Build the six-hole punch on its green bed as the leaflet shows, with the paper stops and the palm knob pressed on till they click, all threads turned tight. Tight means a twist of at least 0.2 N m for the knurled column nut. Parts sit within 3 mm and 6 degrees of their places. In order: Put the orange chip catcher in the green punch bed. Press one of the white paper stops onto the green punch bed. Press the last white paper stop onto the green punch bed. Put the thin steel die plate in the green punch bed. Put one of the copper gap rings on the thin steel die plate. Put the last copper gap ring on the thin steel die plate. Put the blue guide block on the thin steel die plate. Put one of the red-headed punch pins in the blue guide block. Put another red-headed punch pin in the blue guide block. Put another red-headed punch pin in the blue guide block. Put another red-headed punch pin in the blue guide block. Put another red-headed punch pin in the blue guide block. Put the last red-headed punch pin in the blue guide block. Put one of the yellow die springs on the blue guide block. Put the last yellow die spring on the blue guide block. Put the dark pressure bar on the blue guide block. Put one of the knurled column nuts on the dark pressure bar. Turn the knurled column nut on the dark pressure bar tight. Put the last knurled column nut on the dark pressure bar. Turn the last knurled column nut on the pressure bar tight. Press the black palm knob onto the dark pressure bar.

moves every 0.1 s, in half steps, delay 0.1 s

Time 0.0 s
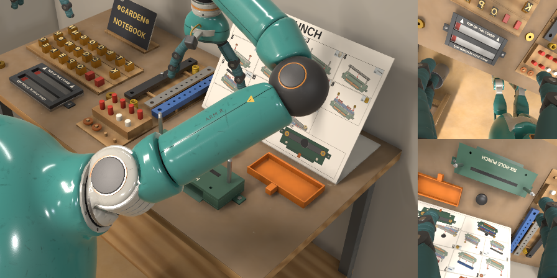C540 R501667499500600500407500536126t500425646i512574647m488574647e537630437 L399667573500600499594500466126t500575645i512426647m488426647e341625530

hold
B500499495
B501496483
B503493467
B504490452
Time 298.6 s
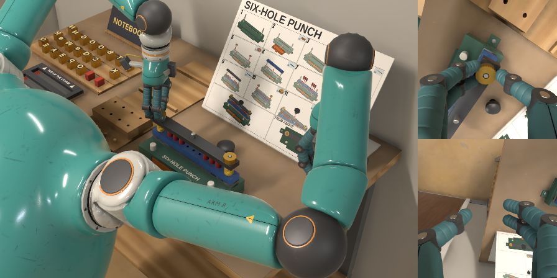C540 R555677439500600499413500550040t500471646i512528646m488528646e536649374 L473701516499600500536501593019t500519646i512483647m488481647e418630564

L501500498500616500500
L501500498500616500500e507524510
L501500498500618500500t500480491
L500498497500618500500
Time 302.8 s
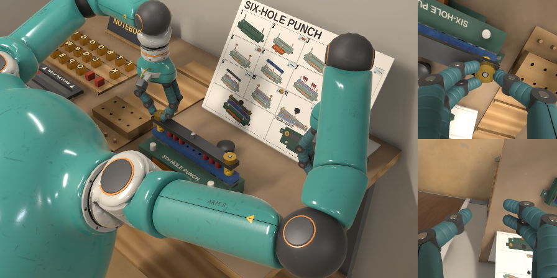C540 R555677439500600499413500550040t500471646i512528646m488528646e536649374 L473702516499600500407500537014t500516644i512483646m488486646e426659572

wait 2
Lt500477489i500521491m500517493
Lt500490496i500509497m500507497
Lt500501500i500499500m500499500
Lt500502500i500498500m500498500
Lt500503500i500497500m500497500
Lt500503500i500497500m500496500
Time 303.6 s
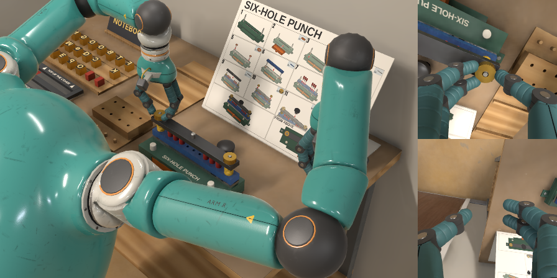C540 R555677439500600499413500550040t500471646i512528646m488528646e536649374 L473702516499600500407500538019t500519645i512481646m488484647e426659572

L500500500500500500500t500511500i500490500m500487500
Lt500518500i500483500m500477499
Li500486500m500481499
L500500500t500509500m500490500
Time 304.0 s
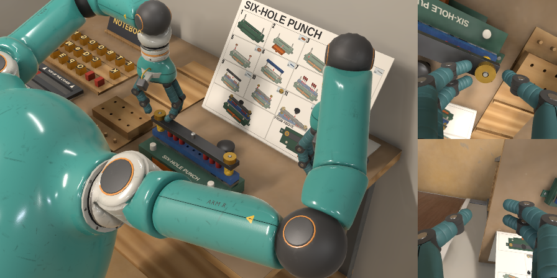C540 R555677439500600499413500550040t500471646i512528646m488528646e536649374 L473702516499600500407500538051t500534645i512467647m488465646e426659572

Lm500498500
hold
Lm500501500
L500490500
L501480498
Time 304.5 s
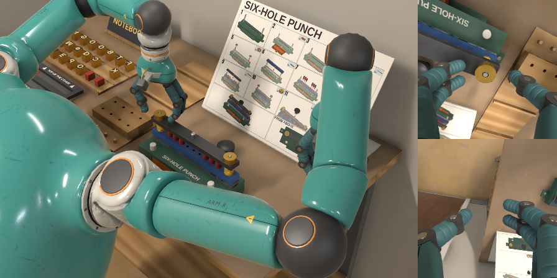C540 R555677439500600499413500550040t500471646i512528646m488528646e536649374 L473702516499600500407499538056t500537645i512464646m488463646e426659572

L514472498500494500500
L533468494500486500500e518464481
L560484491500474500500e530458472
L584506488500464500500e548478463
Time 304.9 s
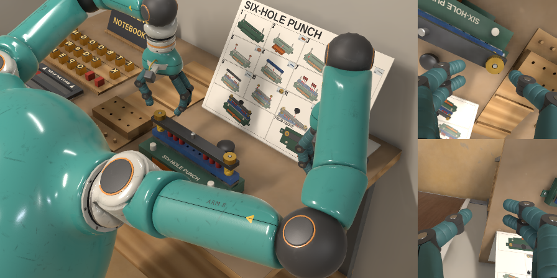C540 R555677439500600499413501550040t500471646i512528646m488528646e536649374 L478696515499600500405500531056t500537645i512464646m488463646e428655570

L595522486500460500500e559498458
L600528487501458498500
L594536488501460498500
L589544489501462498500
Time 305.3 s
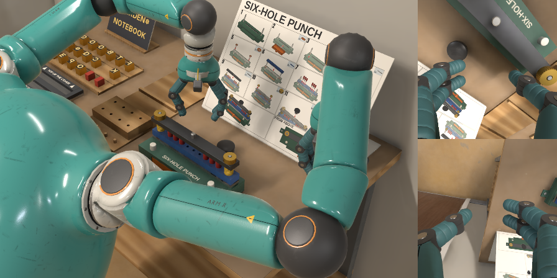C540 R556677439500600499413501550040t500471646i512528646m488528646e536649374 L498700513499600500400499501056t500537645i512464646m488463646e440652561

L567552491501472498500
L542556493500482497500
L520546497
L507532500500498500500
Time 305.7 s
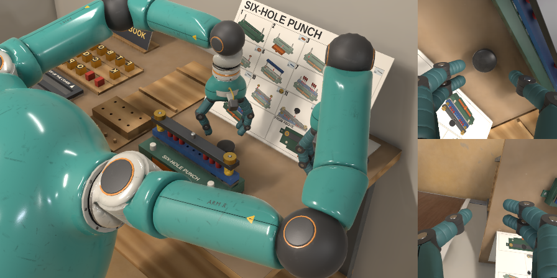C540 R556677439500600499413501550040t500471646i512528646m488528646e536649374 L511712511499600500402499483056t500537645i512464646m488463646e450659553

L502516501
hold
hold
hold
L500512500t500495500i500505500m500505500
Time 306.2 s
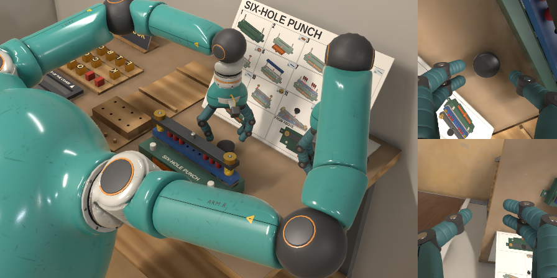C540 R555677439500600499413500550040t500471646i512528646m488528646e536649374 L511714511499600500402499483056t500537645i512464646m488463646e450660553

L498526499498498499500
L498534499i500505500m500505500
L500532500t500496500i500505500m500505500
L500524500t500496500i500505500m500505500
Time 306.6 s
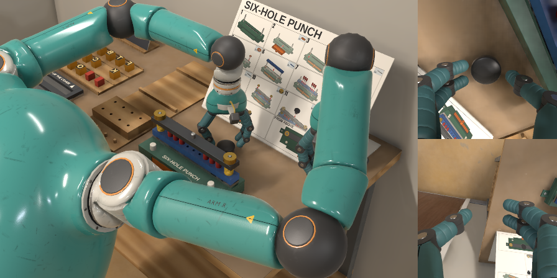C540 R555677439500600499413500550040t500471646i512528646m488528646e536649374 L511721511499600499402499482046t500532645i512469647m488468646e450664554

L500514500t500496500i500505500m500505500
L500506500t500496500i500505500m500505500
Lt500496500i500505500m500505500
Lt500501500i500505500m500505500
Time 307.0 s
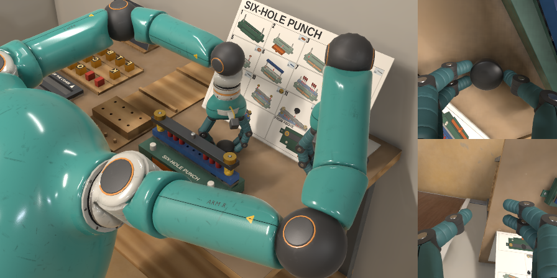C540 R555677439500600499413500550040t500471646i512528646m488528646e536649374 L511723511499600499402499482037t500528645i512474647m488473647e450665554

Lt500494499i500504499m500504499
Lt500482494i500512496m500512496
Lt500470488i500520493m500520493
Lt500468486i500523491m500522492
Li500524491m500524492
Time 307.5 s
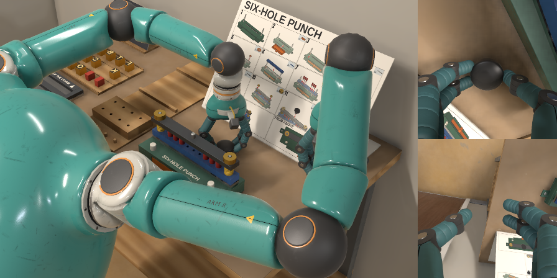C540 R555677439500600499413500550040t500471646i512528646m488528646e536649374 L511723511499600499402499482034t500526645i512475646m488475646e450665554

Li500525491
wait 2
L500490500
L498476499
L493456495
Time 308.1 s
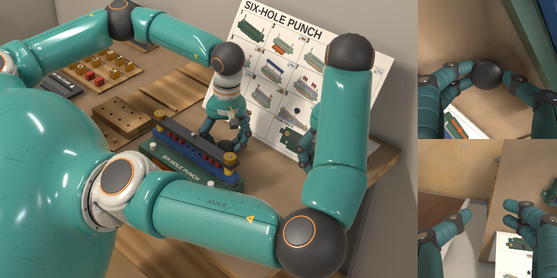C540 R555677439500600499413500550040t500471646i512528646m488528646e536649374 L511722511499600499402499482033t500526645i512475646m488475646e450665554

L486440488
L477430481
L467426474
L455426466502498501500
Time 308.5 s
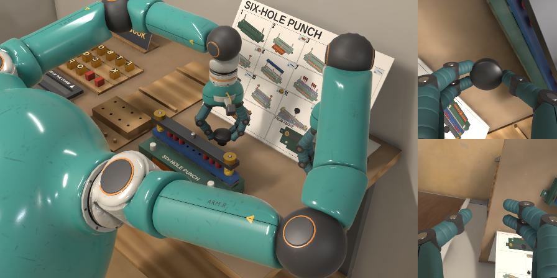C540 R555677439500600499413500550040t500471646i512528646m488528646e536649374 L507708508500600499402500482033t500526645i512476646m488475646e448656554

L450430463
L454440465e488456496
L459452468
L465476473
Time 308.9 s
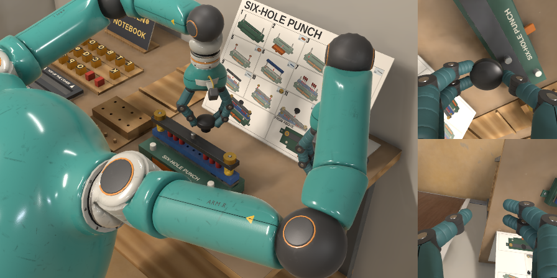C540 R555677439500600499413500550040t500471646i512528646m488528646e536649374 L498695501500600500402500481033t500526645i512476646m488475646e447649553

L475500480
L486512488
L495516497
L500512500
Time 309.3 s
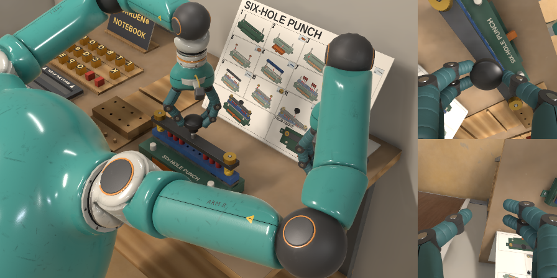C540 R555677439500600499413500550040t500471646i512528646m488528646e536649374 L493694497499600500402499481033t500526645i512476646m488475646e446647553

hold
hold
hold
L500502500
hold
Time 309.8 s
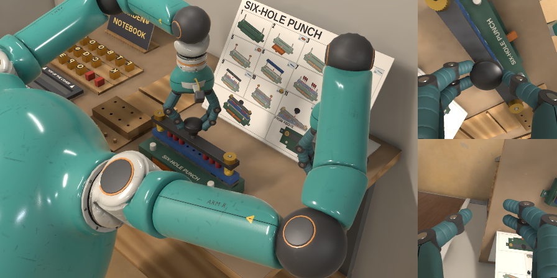C540 R555677439500600499413500550040t500471646i512528646m488528646e536649374 L493695497499600500402499481033t500526645i512476646m488475646e446648553

L502504501
L502506501
L502506501
hold
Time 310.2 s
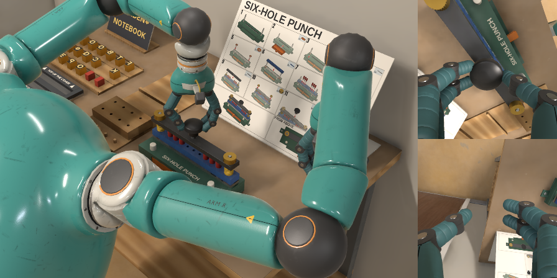C540 R555677439500600499413500550040t500471646i512528646m488528646e536649374 L493696497499600500402499481033t500526644i512476646m488475646e446648553

L500504500
L498504499
hold
L501502498
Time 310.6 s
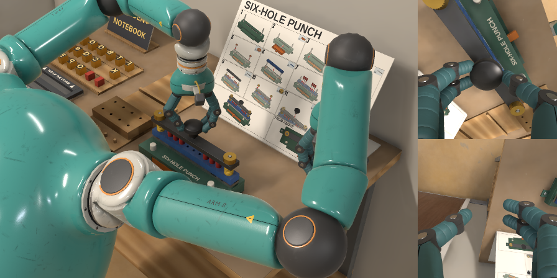C540 R556677439500600499413500550040t500471646i512528646m488528646e536649374 L493696497499600500402499481033t500526644i512476646m488475646e446649554

L501504498
L501508498
L501510498
L500510500
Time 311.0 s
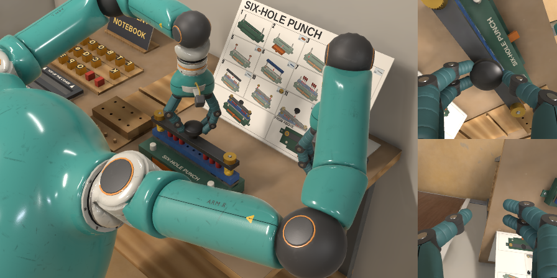C540 R555677439500600499413500550040t500471646i512528646m488528646e536649374 L493698497499600500402499481033t500526645i512476646m488475646e446649554

hold
hold
L501506498
L500510500
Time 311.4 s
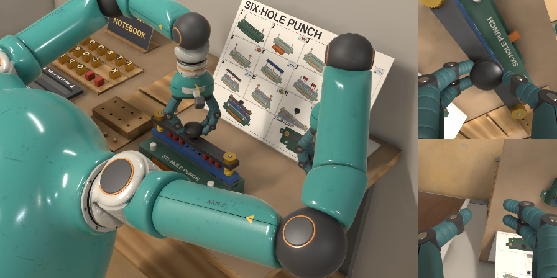C540 R555677439500600499413500550040t500471646i512528646m488528646e536649374 L493698497499600500402499481033t500526644i512476646m488475646e446650554

L500516500
L500520500
L500524500
hold
